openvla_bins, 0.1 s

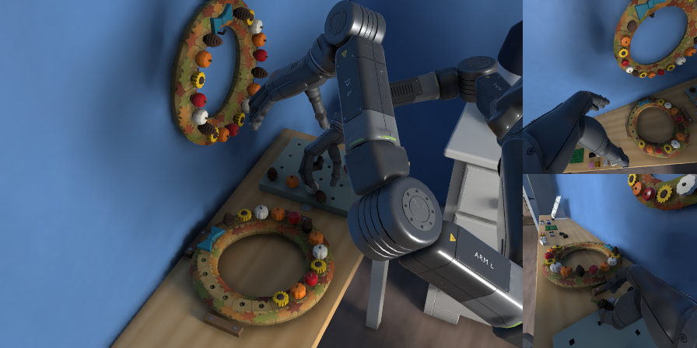R 154 22 1562, 5 99 11, -97 8 -22, 38, tips 15 20 124, 23 73 125, 6 73 125, -10 40 66, -22 39 59. L 53 -96 1098, 5 75 66, 97 12 -21, 96, tips 15 12 123, 21 -106 124, 4 -106 125, -13 -107 122, -28 -104 102. Base. Camera 1139, -5 -75 -66

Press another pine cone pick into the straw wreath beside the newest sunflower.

128 130 129 128 128 128 102 128 128 128 128 128 128 128 128 128 128 128 128 128 128 128 128 128 128 128 128 128 255 128 128 128 128 128 128 128 128 128 128 128 128 128 128 128 128 128 128
